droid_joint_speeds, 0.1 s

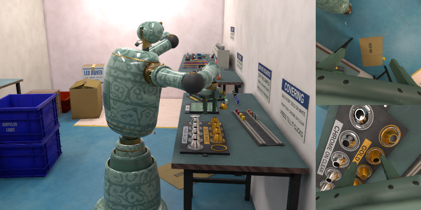R joints 121 86 -104 139 -123 112 -93, 348 -342 111, -1 0 -100, 95 33 -1, 57. L joints 126 1 73 109 22 120 24, 290 543 272, 0 0 -100, 0 100 0, 110. Torso joints 226. Base. Camera -405 -1709 564, 31 91 -26, 94 -33 -2

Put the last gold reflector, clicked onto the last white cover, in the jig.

[0.00, 0.01, 0.00, 0.00, 0.00, 0.00, -0.01, 0.48, 0.00, -0.01, 0.00, 0.01, 0.00, 0.00, 0.00, 0.00, 0.000, 0.069, 0.059, 0.00]
